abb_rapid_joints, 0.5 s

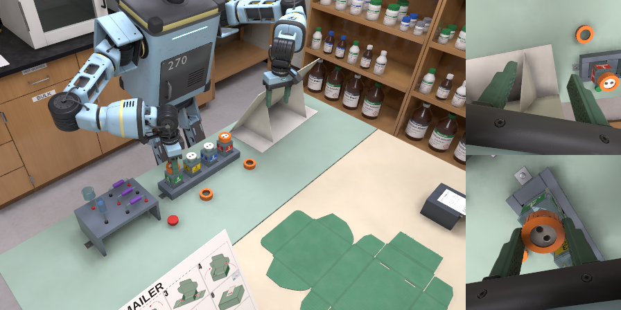R joints 78 66 -76 120 76 -86 165, 381 -316 113, -1 0 -100, -93 37 1, 46. L joints 118 22 -101 87 -76 85 -138, 502 90 261, 0 0 -100, -36 -93 0, 62. Torso joints 492. Base. Camera 1244 -887 1044, -53 54 -65, 70 71 2
T_ROB_R: MoveAbsJ [77.6,65.7,-76.5,119.5,76.3,-86.3,164.9], vmax, fine, tool0;
T_ROB_R: g_MoveTo 46.3;
T_ROB_L: MoveAbsJ [117.9,22.1,-101.1,86.9,-76.4,85.1,-138.0], vmax, fine, tool0;
T_ROB_L: g_MoveTo 62.4;
Set_torso [492.3];
Set_base [0.0,0.0,0.0];

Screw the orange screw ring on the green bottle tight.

T_ROB_R: MoveAbsJ [77.4,66.0,-76.4,119.6,76.1,-85.7,163.4], vmax, fine, tool0;
T_ROB_R: g_MoveTo 58.3;
Set_base [0.2,0.1,0.0];
